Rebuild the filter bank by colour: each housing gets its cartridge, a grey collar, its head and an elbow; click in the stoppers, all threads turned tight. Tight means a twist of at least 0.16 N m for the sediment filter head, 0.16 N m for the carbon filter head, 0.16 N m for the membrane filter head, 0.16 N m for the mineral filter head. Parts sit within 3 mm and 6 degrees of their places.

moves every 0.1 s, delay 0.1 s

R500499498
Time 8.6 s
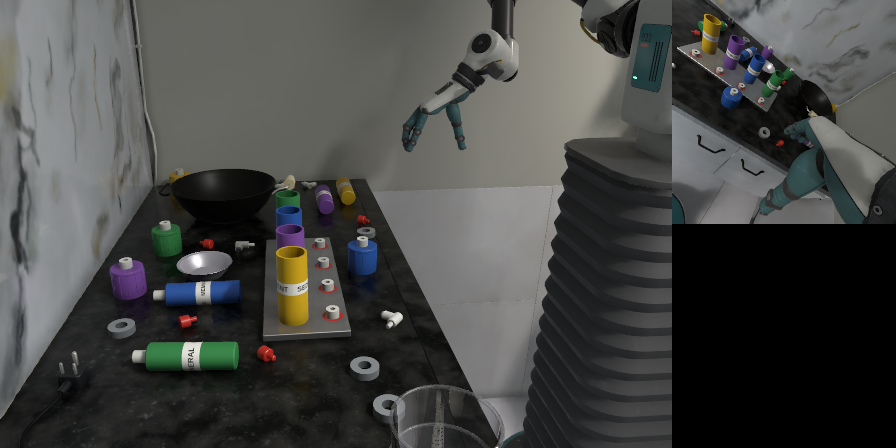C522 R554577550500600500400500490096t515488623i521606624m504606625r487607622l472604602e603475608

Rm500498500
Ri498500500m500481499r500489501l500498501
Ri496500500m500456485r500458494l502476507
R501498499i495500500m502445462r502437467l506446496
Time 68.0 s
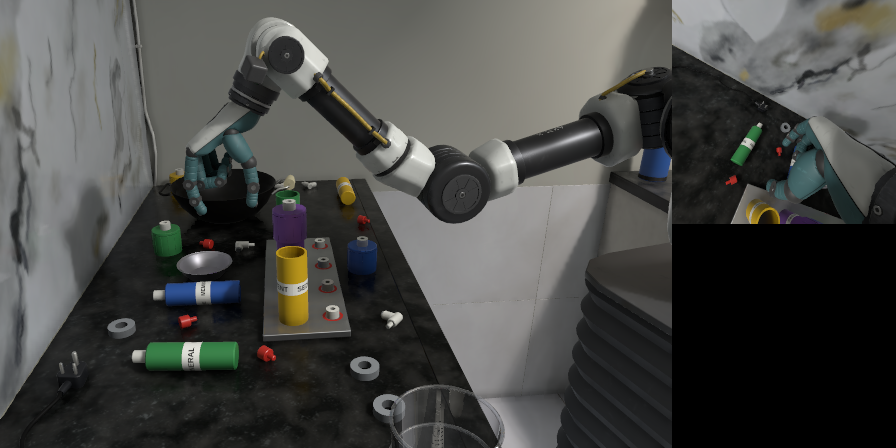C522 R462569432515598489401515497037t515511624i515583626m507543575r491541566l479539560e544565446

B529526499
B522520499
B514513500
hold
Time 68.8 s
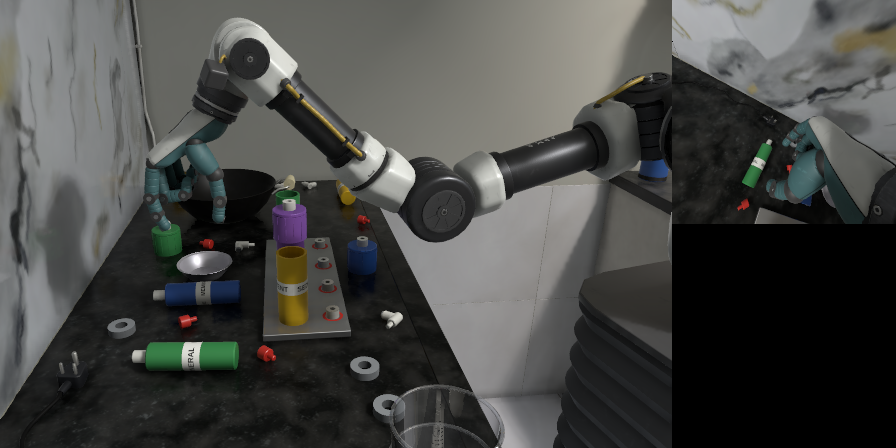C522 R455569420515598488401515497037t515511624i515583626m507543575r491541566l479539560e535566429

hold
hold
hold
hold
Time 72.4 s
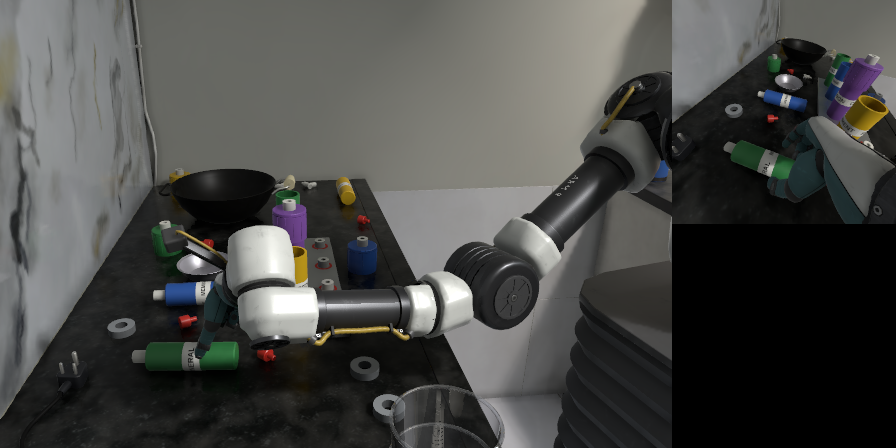C522 R455616420456590499497500600029t515517624i515577625m507544574r490541565l479539559e553590414

R488516501t500503500i500496500m500500501r500500501l500500501
R492512500i500495500
R497507500t499502501i499497501
Rt500499500i499500500
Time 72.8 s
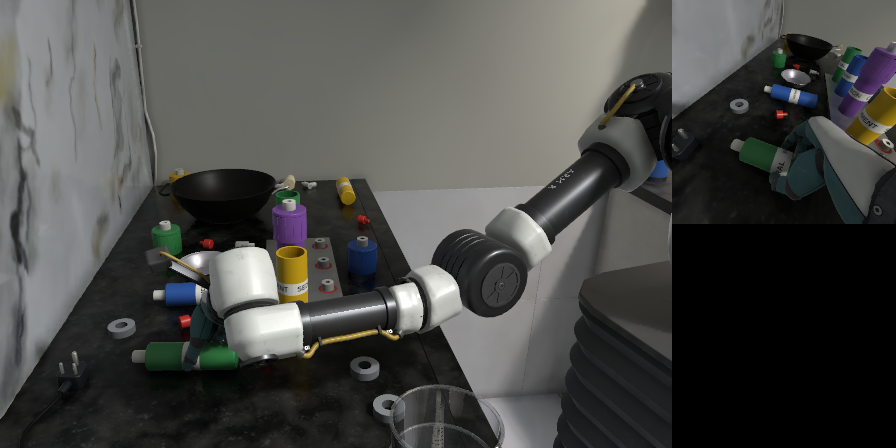C522 R450622420456590499497500600022t515520624i515573625m507543574r490540566l478539559e550586415

Rt501508499i501492498m500500499r500500499l501500499
Rt501516496i502484496m500500497r500500497l501500497
Rt502521495i503480495
Ri502482495m500500497r500500497l501500497
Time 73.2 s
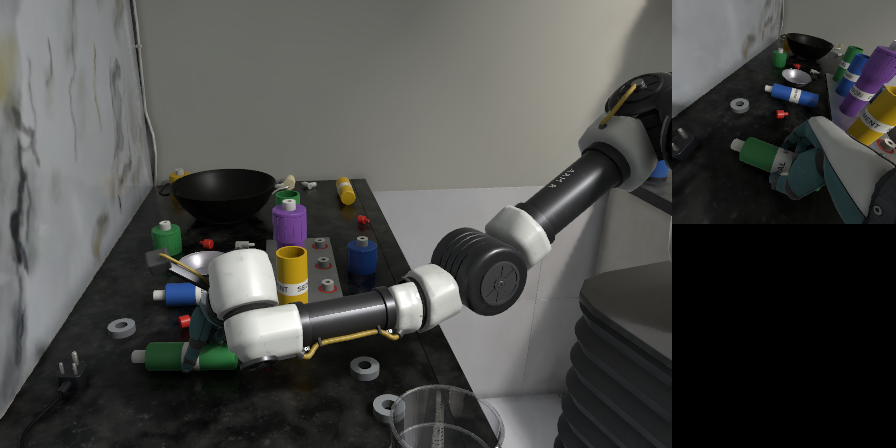C522 R450623421456590499497500600020t515521624i515571625m507543572r490541564l479539558e549586416

Rt501522495i502480495m500500497r500500497
R502494499500499499500m500500497l501501498
R502485499m500500497r500500497l500500498
R503476499498496496500t502518496i503482496m500500497l500500498
R505470498497490491500t501511498i502488498m500500497r500501497l500500498
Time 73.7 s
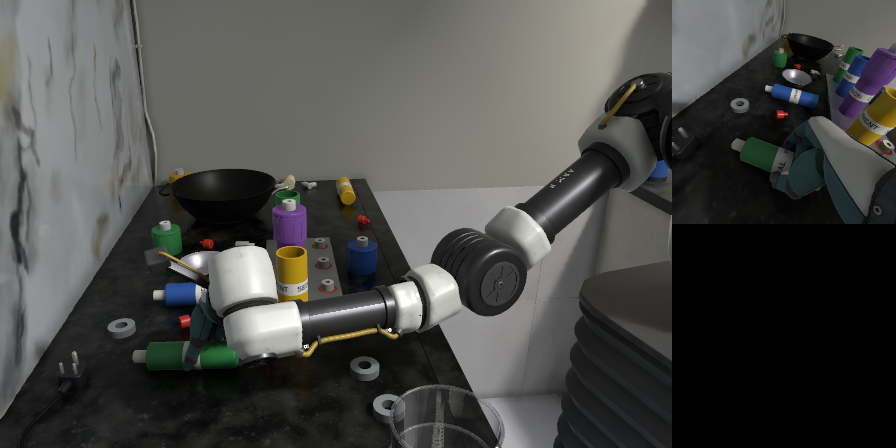C522 R450621421457590498496500600020t515522624i514571625m507544568r491540560l479540554e549586416

R507475499495485485500t501508498i502491498m500500497l500501498
R508485498494482482500t501511498i502488497r499501498
R508494498494480481500t501514497i502486497m500501498r499501498l500501499
R509498498494478482500t502517496i502485496l500501499
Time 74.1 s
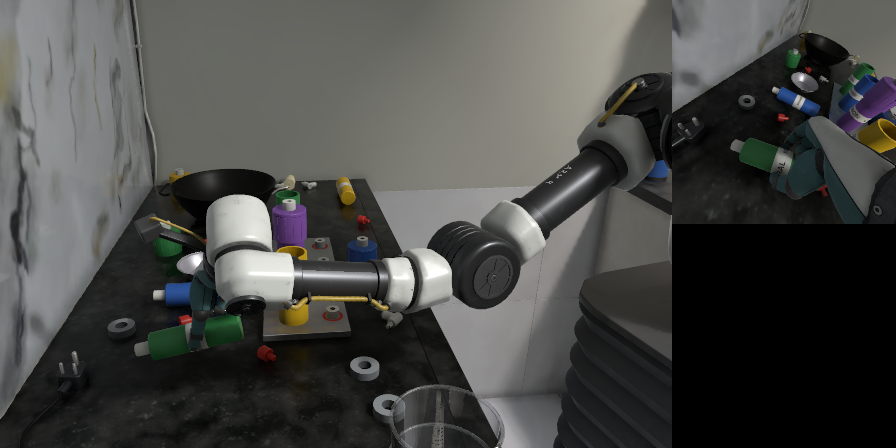C522 R453613420475596487479508597021t515521624i516571625m507544564r490541557l479540552e547583417

R509499497493477483500t502519496i502483496m500501499r500501499
R509499497492476484500t502521495i502480495r500501499l500501500
R509498497491475486500i502479494l500501500
R509499497491475487500r500501500
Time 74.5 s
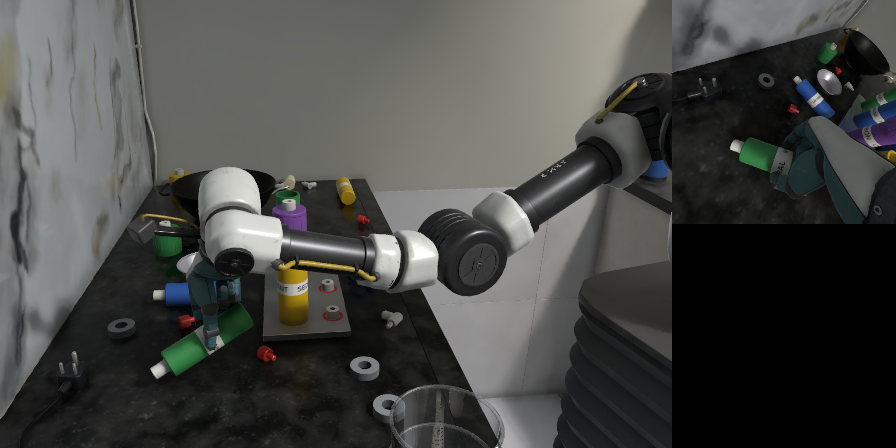C522 R457613418505597475454525585020t515522624i516571625m507545563r490542556l478541551e544581421

R509499497491474489500
R509499497491474490500
R510499496490474492500
R510499496490474493500
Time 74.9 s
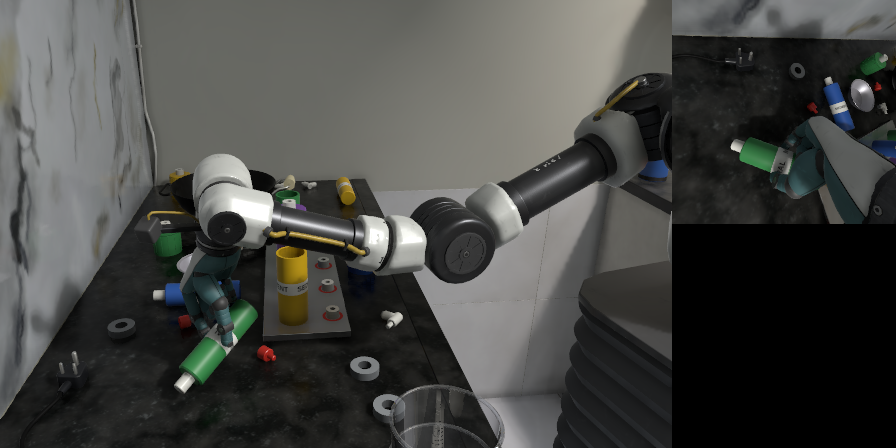C522 R461614417530590470433543561020t515522624i515571625m507545563r490543556l478542551e541578426

R510499496490474495500
R510499496489473496500
R510499496488473497500
R509499495488474499500
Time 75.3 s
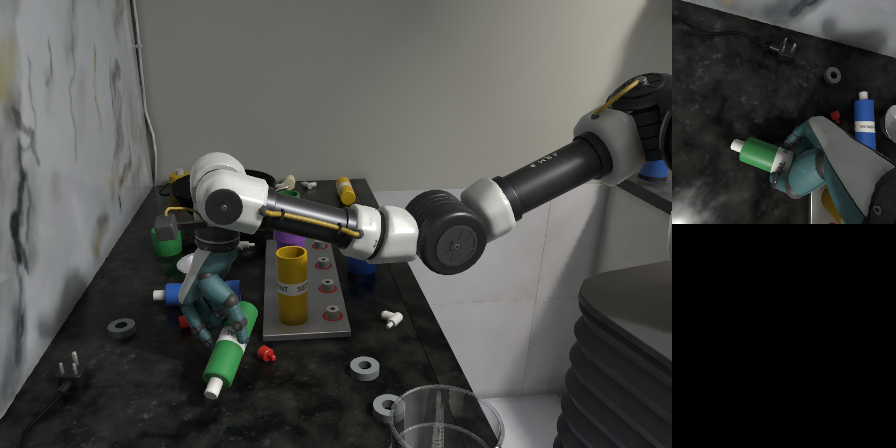C522 R465614416549583472421556527020t515522624i515571625m507545563r490543556l478542551e540577430

R510499496488474500500
R510499495488474501500
R511499496488474502500
R511498495488474504500
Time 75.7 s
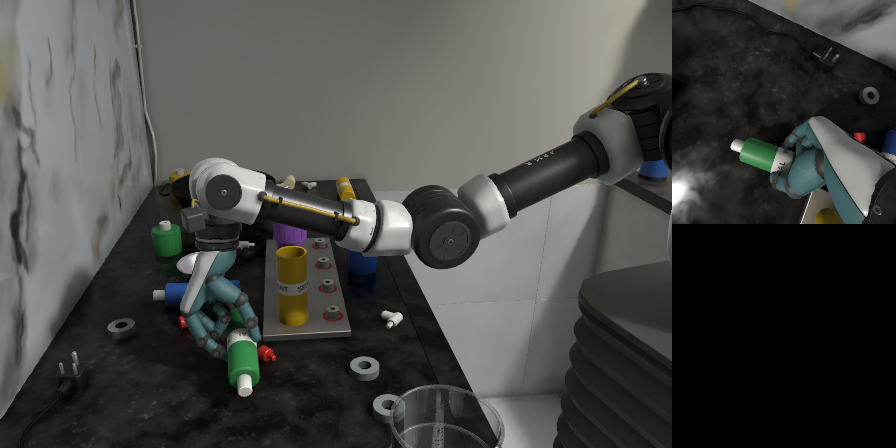C522 R469614414559578479419558488020t515522624i515571625m507545563r490543556l478542551e539577434

R511498495487474505500
R511499495487474506500
R511498496487475506500
R511498496487475507500
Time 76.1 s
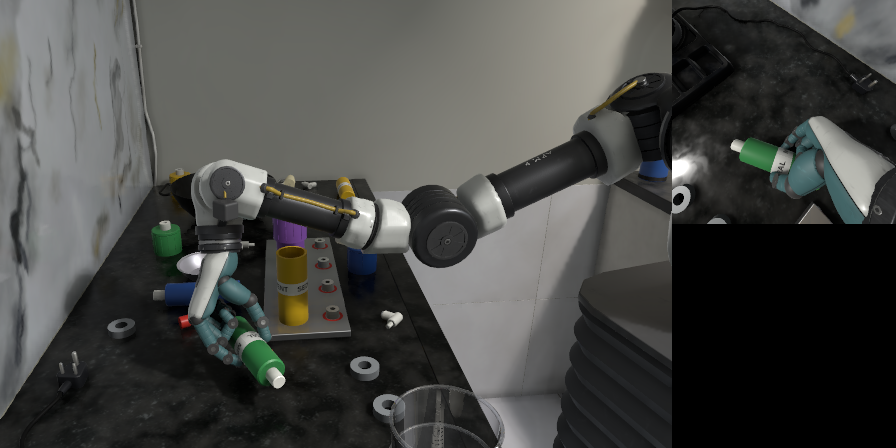C522 R473615413561578487428548450020t515522624i515571625m507545563r490543556l478542551e539579437

R511498496486476508500
R512498496486476510500
R512498497486477510500
R512497497486477511500
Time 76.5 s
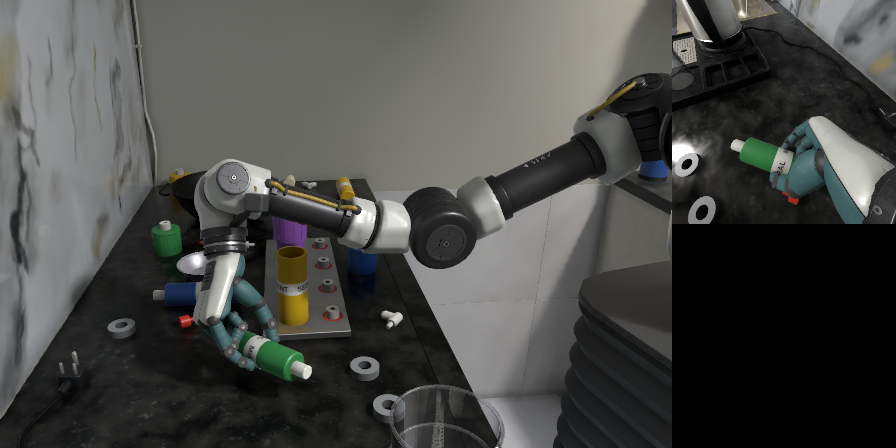C522 R476615412555583492446529421020t515522624i515571625m507545563r490543556l478542551e540581440

R512502497486478510500
R511508497487480510500
R508514497490485507500
R505517498494492504500
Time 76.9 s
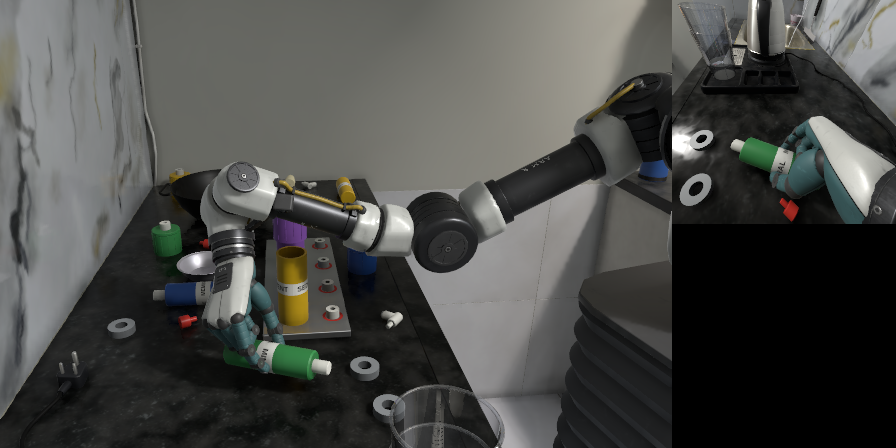C522 R480617411546589491470506405020t515522624i515571625m507545563r490543556l478542551e541584444

R503513499
hold
R502500500
hold
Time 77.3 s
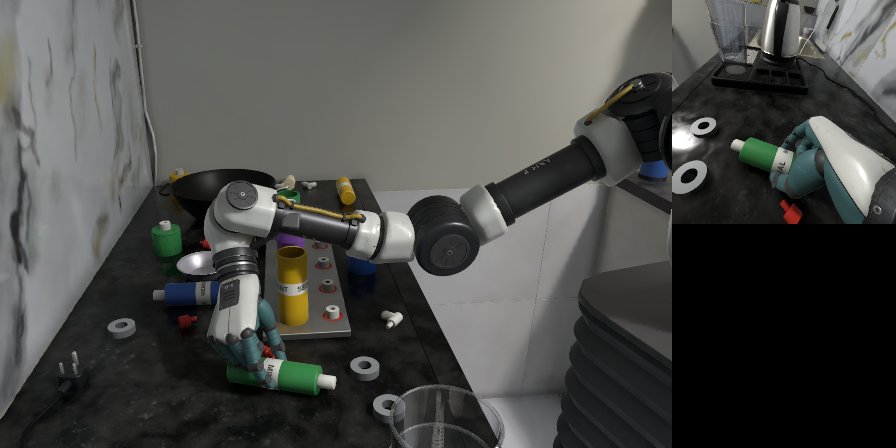C522 R481622411543590489477500403020t515522624i515571625m507545563r490543556l478542551e542585444

hold
Rt501511498i501489498
R501498499t499500500i500499500
R501497499t500498500i500502500
R501496499t500496500i500504500
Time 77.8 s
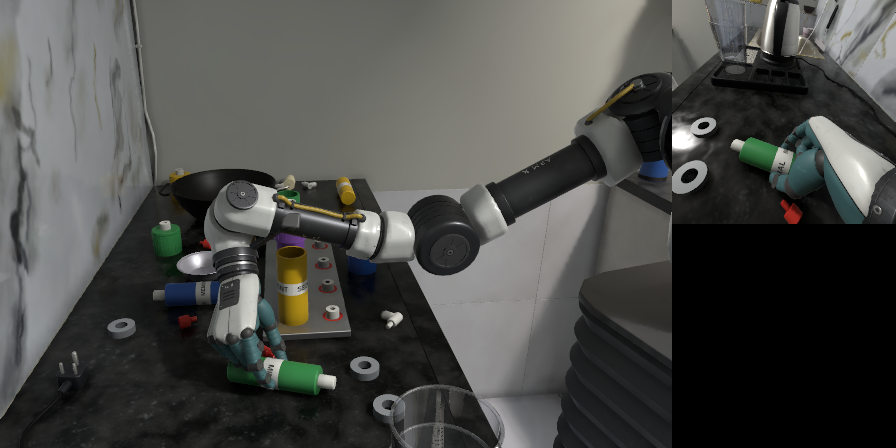C522 R481622411543589490477500403022t515521624i515572626m507545563r490543556l478542551e542585444

R501489500t500491500i500509500m500499503r500499502l500499501
R499479500i500508500m500499506r500500504l501498505
R496464503500502501500t500495500i500505500m500500506r500499503l500499503
R492455506501506501500m500500506r500497504l501499505
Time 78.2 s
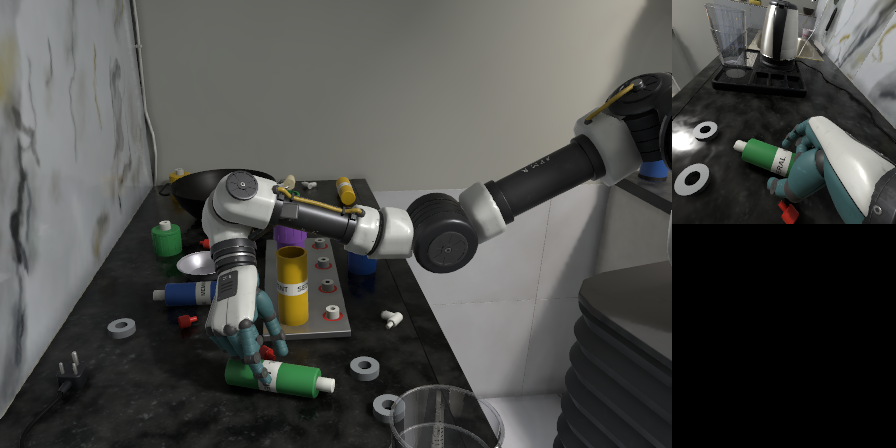C522 R480618411543589489477500403034t515513624i515581626m507544567r490542559l478540554e541584444

R490460514502518500500m500500505r500498504l500499504
R488474521503529499500t500495500i500505500m500500504r500498504
R489488526504535499500t500491500i500510500r500500502
R489494526504536500500i500508500r500500502l501500501
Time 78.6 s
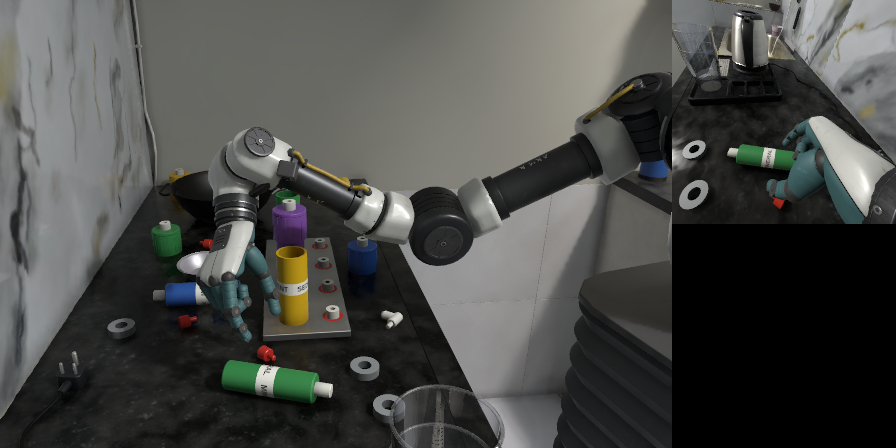C522 R475605417539590481451503413039t515510624i515584626m507544573r490540564l478539558e541584450

R490497525504536500500l501500501
R489497525504537500500r500500502
R490497524504537500500
R490497524504537500500
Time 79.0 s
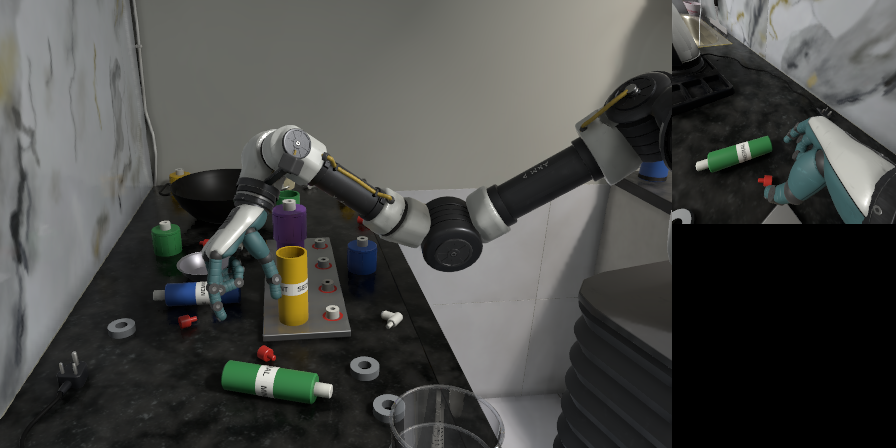C522 R470604427526591469415507448049t515503624i515590626m507544574r490540566l479539559e548592461

R490498524504537500500
R489498524504537500500
R490498523504536500500
R490498523504536499500
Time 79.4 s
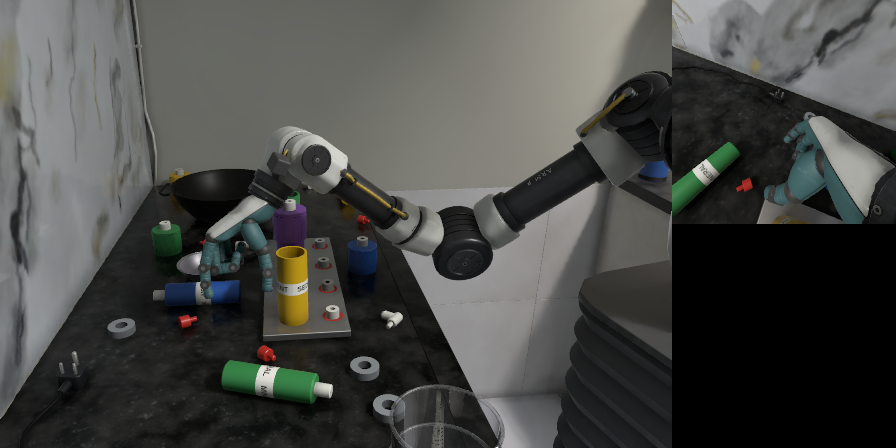C522 R464603437509593465400508497049t515503624i515590626m507544574r490540566l479539559e553597463

R490497523504537499500
R489497523504537499500
R490498522505537500500
R490498522505537500500
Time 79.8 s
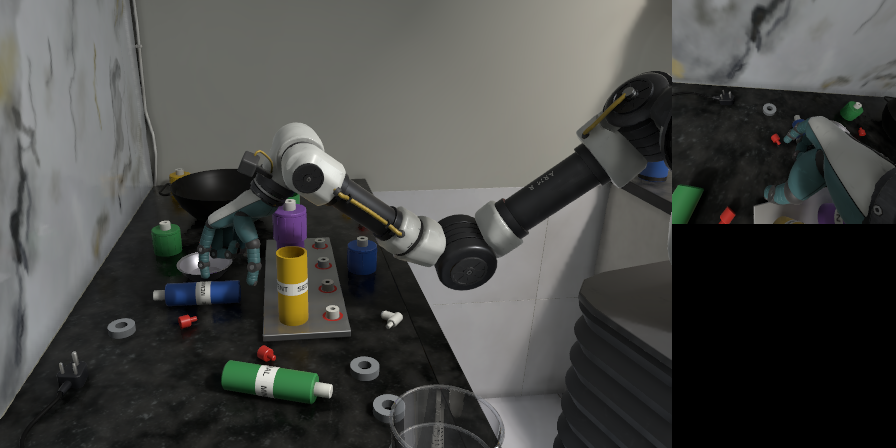C522 R459603446493595469411508546049t515503624i515590626m507544574r490540566l479539559e553598457

R489498522505537499500
R489498522504536499500
R489498521504536499500
R489499520504536499500
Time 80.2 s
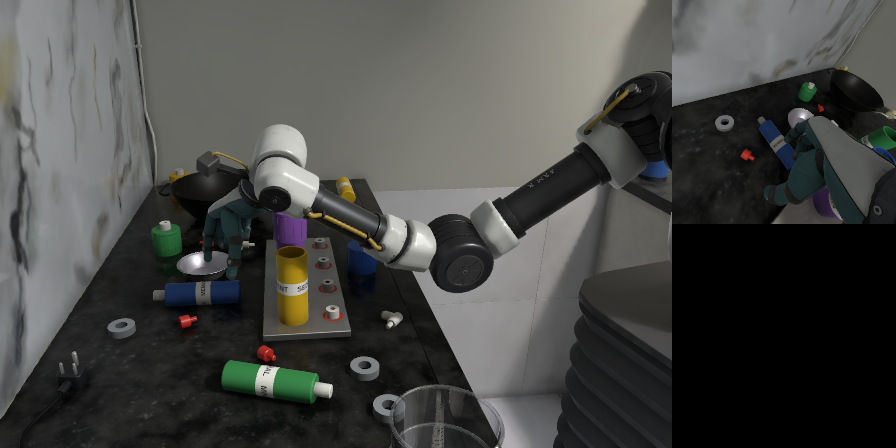C522 R453603456480596481445505583049t515503624i515590626m507544574r490540566l479539559e549595448

R490507519504533500500
R492517516504528500500
R496521510503517500500
R498518504501508500500
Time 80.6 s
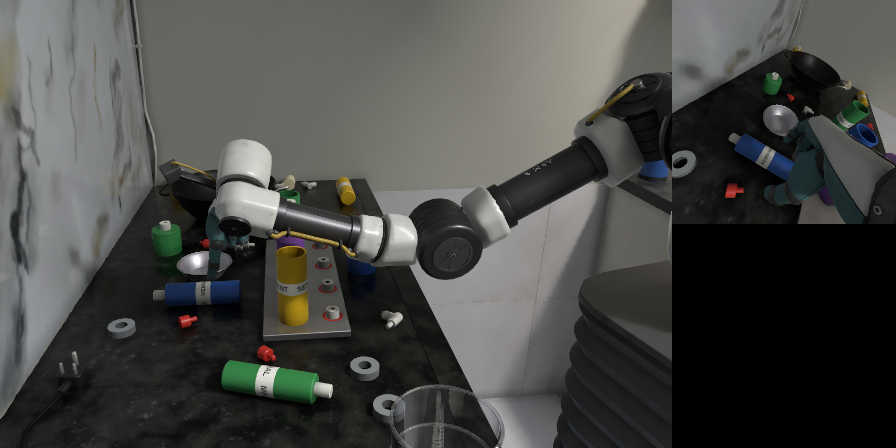C522 R449608464476597496484500599049t515503624i515590626m507544574r490540566l479539559e542586442

R501511500
hold
hold
hold
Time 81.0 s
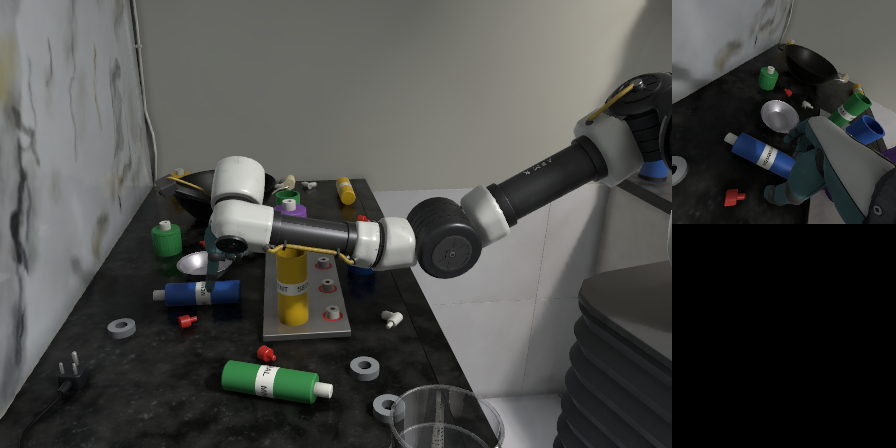C522 R448612464476597497488500599049t515503624i515590626m507544574r490540566l479539559e542585441

R497504500t500503500i500498500
R493510501t501510500i501491500m500500499r500501498l500500499
R491517501t500504500i500497500m499500500r500501500l500499500
R491520501t500511500i500490500m500500498r500501498l500500498
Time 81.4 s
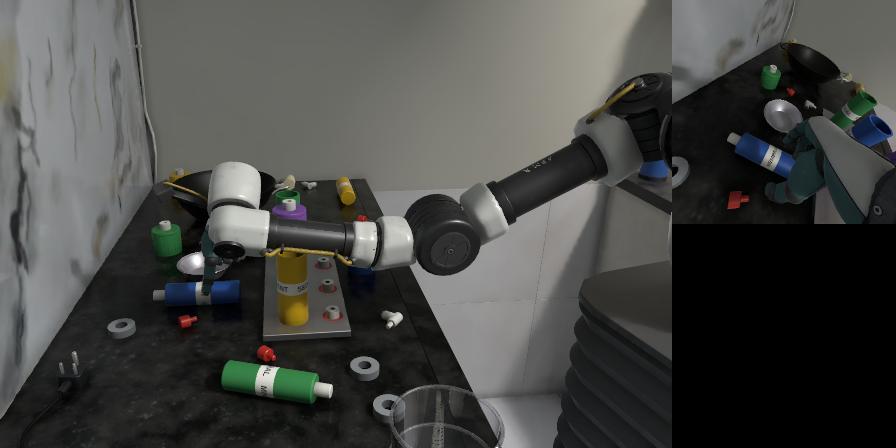C522 R446615465476597497487500599040t515509624i516585626m507544573r490540565l479539559e541583441

R493518500501501500500t500504500i500496500m500500501r500500501l500500501
R495514499i500496500
R498507498t500502500i500501500
Rt500503500i500501500
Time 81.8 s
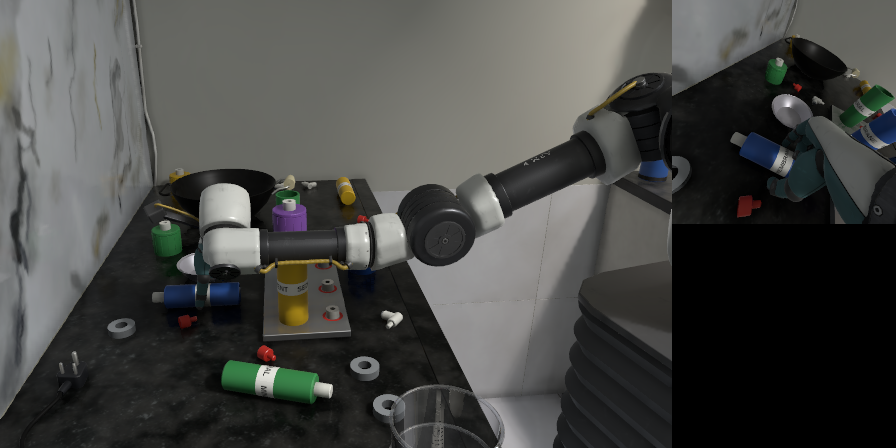C522 R443623465476597498488499599033t515514624i515580626m506544574r490540566l479539560e539579439

Rt500504500
Rt500504500
Rt500504500
R502498500t500504500
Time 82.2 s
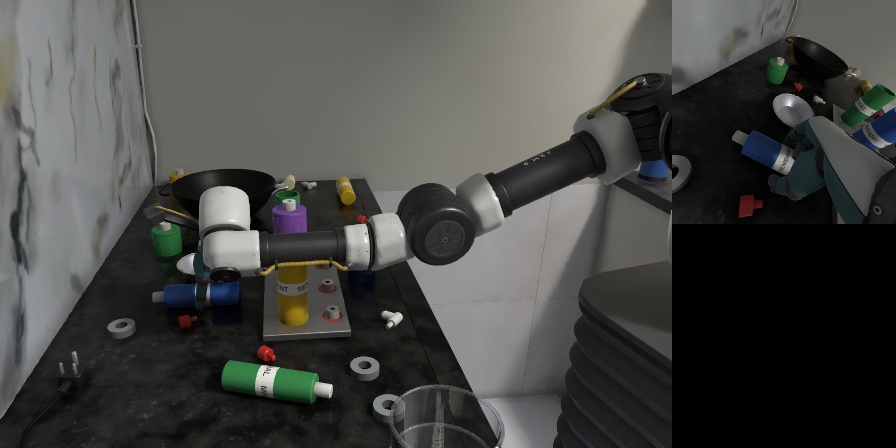C522 R443623465476597498488499599029t515518625i515581626m506544574r490540566l479539560e539579439

Rt500504500
Rt500504500
Rt500504500
Rt500504500
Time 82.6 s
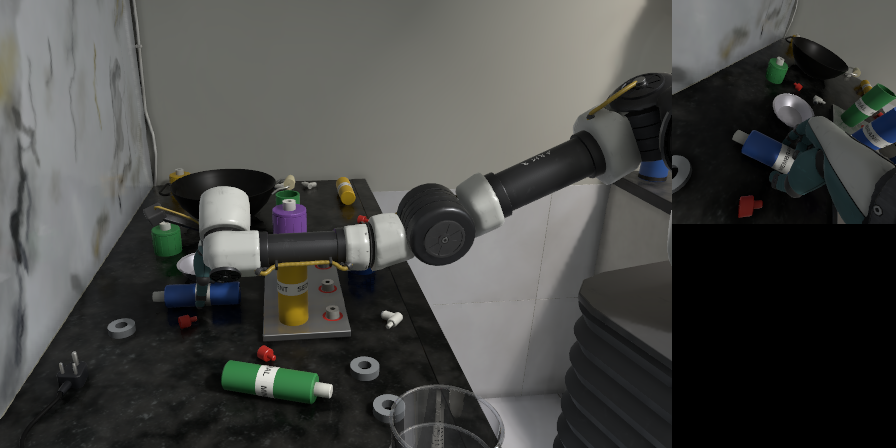C522 R443623465476597498488499599024t515523625i515581626m506544574r490540566l479539560e539579439

Rt500504500
Rt500504500
Rt500504500
Rt500502499i500497499
